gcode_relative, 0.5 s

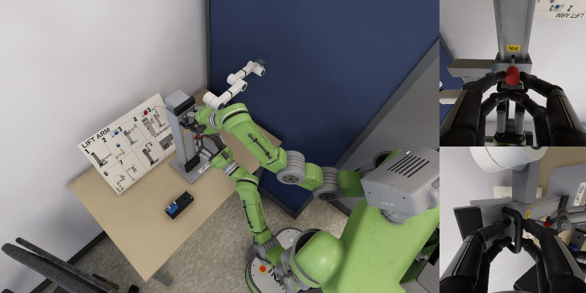R 670 170 1141, 75 12 -65, -64 -12 -76, 3, tips 19 -9 147, 18 10 146, -18 9 146, -18 -9 146. L 628 164 1086, 95 11 31, -12 99 0, 17, tips 18 16 147, 18 -17 147, -18 -11 142, -18 0 140. Base. Camera 164 486 1860, 41 -37 -83, -65 -76 2

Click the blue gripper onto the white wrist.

T1 G91 G1 X0.0 Y0.0 Z0.0 A0.0 B0.0 C0.0 S0.0
T1 M100 (middle) 0.0 -0.4 1.1
T2 G91 G1 X-10.5 Y2.0 Z-1.9 A-0.1 B0.2 C0.0 S1.5
